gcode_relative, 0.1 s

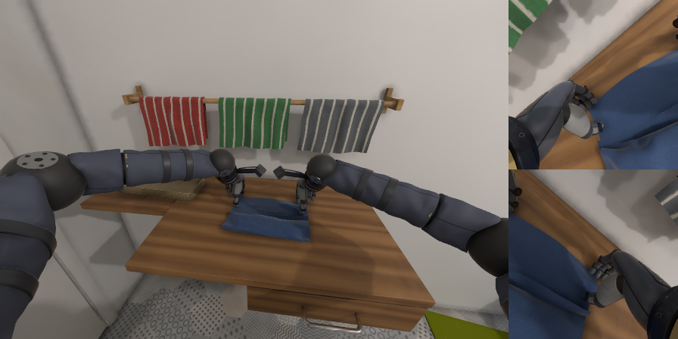R 662 -105 815, 0 1 -100, 100 -1 0, 38, tips 15 19 125, 21 72 125, 4 72 125, -12 73 122, -28 74 109. L 677 112 815, 0 0 -100, -100 5 0, 38, tips 15 -20 124, 21 -73 125, 4 -73 125, -12 -72 122, -28 -74 109. Base. Head 5 28. Camera 140 8 1224, 88 8 -47, 9 -100 0

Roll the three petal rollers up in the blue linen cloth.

T1 G91 G1 X0.2 Y0.1 Z-0.5 A0.0 B0.0 C0.0 S29.4
T1 M100 (index) 0.0 -1.2 0.0
T1 M100 (middle) 0.0 -1.3 0.0
T1 M100 (ring) 0.0 -1.4 0.0
T1 M100 (little) 0.0 -1.3 0.0
T2 G91 G1 X0.0 Y0.0 Z0.0 A0.0 B0.0 C0.0 S31.5
T2 M100 (thumb) 0.0 -1.4 0.0
T2 M100 (middle) 0.0 1.0 0.0
T2 M100 (ring) 0.0 1.7 0.0
T2 M100 (little) 0.0 1.3 0.0
